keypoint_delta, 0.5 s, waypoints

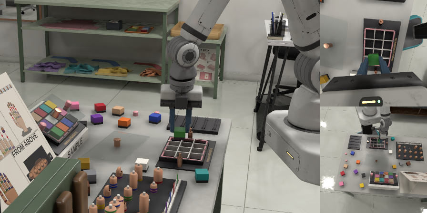R 69 529 1383, 0 99 12, 100 0 -3, 30. Camera 606, 1 32 95, 100 -3 0

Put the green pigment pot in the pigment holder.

R541522461536501500475501495
